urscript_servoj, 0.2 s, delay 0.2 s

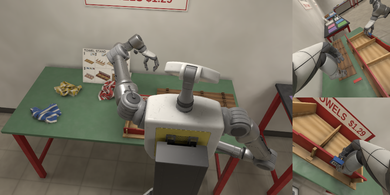R joints 2 43 -63 124 -16 -72 73, 390 -178 70, 0 0 -100, 100 3 0, 16, tips 16 32 135, 25 64 136, 6 65 135, -11 64 132. L joints 90 40 -128 42 -1 71 84, 743 190 342, -14 -1 -99, -5 100 0, 34, tips 14 -26 134, 25 -76 135, 7 -76 135, -11 -76 132. Torso joints 904. Base. Camera -608 98 1363, 71 6 -70, 10 -99 1
servoj([0.0302, 0.7470, -1.0978, 2.1652, -0.2834, -1.2629, 1.2818]) # right
rq_move(216) # right
set_thumb([0.016, 0.032, 0.135]) # right
set_index([0.025, 0.064, 0.136]) # right
set_middle([0.006, 0.065, 0.135]) # right
set_ring([-0.011, 0.064, 0.132]) # right
servoj([1.5753, 0.6938, -2.2278, 0.7295, -0.0152, 1.2373, 1.4665]) # left
rq_move(171) # left
set_thumb([0.014, -0.026, 0.134]) # left
set_index([0.025, -0.076, 0.135]) # left
set_middle([0.007, -0.076, 0.135]) # left
set_ring([-0.011, -0.076, 0.132]) # left
set_torso([0.904])
set_base([0.000, 0.000, 0.0000])

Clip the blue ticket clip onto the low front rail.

servoj([0.0452, 0.7585, -1.0784, 2.2678, -0.2448, -1.3550, 1.2450]) # right
rq_move(166) # right
set_thumb([0.014, 0.022, 0.135]) # right
set_index([0.025, 0.078, 0.136]) # right
set_middle([0.006, 0.078, 0.135]) # right
set_ring([-0.011, 0.078, 0.132]) # right
rq_move(172) # left
set_thumb([0.015, -0.026, 0.134]) # left
set_middle([0.007, -0.075, 0.135]) # left
set_base([0.000, 0.000, -0.0003])
